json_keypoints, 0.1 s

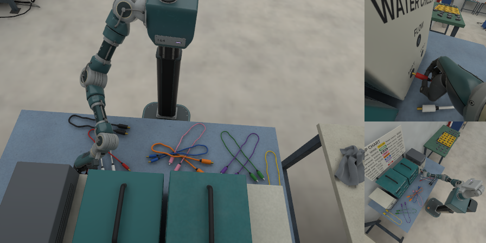R 653 -286 40, 47 2 -88, 4 -100 0, 2, tips 17 34 106, 18 57 108, 6 46 62, -10 43 55, -22 42 51. Base. Camera 917 82 1108, -49 3 -87, -9 99 8
{"arm": {"points": [595.9, -288.4, 145.2, 652.5, -274.9, 39.7, 653.4, -297.1, 39.6], "thumb": [17.1, 34.2, 106.1], "index": [18.4, 57.4, 108.1], "middle": [6.4, 45.6, 62.1], "ring": [-10.1, 43.1, 55.3], "little": [-22.3, 42.4, 50.5]}, "base": [0.0, 0.0, 0.000]}

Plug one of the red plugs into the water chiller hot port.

{"arm": {"points": [597.6, -288.6, 149.1, 654.4, -276.2, 43.7, 655.2, -296.2, 43.7], "thumb": [20.0, 51.6, 96.6], "index": [22.3, 39.9, 96.5], "middle": [6.5, 45.7, 62.0], "ring": [-10.2, 43.2, 55.0], "little": [-22.0, 42.4, 50.6]}}
